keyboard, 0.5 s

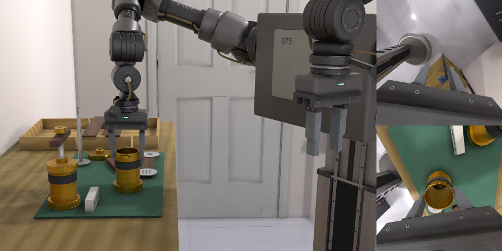R -163 377 1280, 0 100 0, -100 0 1, 65. L 228 219 794, 0 100 0, -85 0 -53, 43. Base. Camera 483, 0 23 97, 100 0 0

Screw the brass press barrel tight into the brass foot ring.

R> r4 e5 x12
